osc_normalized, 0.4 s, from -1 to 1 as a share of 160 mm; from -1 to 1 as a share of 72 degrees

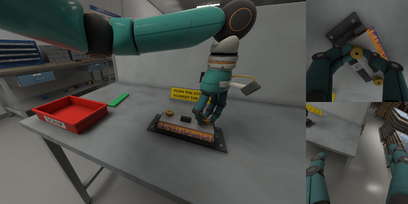R 231 -528 336, 86 34 -38, 48 -80 36, 126, tips 0 -75 146, 12 74 147, -12 74 147. L 479 115 76, -1 0 -100, -96 29 1, 23, tips 0 22 145, 12 -19 146, -12 -17 146. Base. Head 41 27. Camera 177 61 268, 67 59 -46, 66 -75 0

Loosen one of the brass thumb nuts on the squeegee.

[0.000, 0.000, 0.000, 0.000, 0.000, 0.000, -1.00, 0.000, 0.000, 0.000, 0.000, 0.000, 0.000, 0.000, 0.000, 0.000, -0.001, -0.002, 0.006, 0.000, 0.000, -0.007, 0.43, 0.000, 0.025, 0.007, 0.000, -0.034, 0.000, 0.000, -0.045, 0.007, 0.000, 0.000, 0.000, 0.000, 0.000]
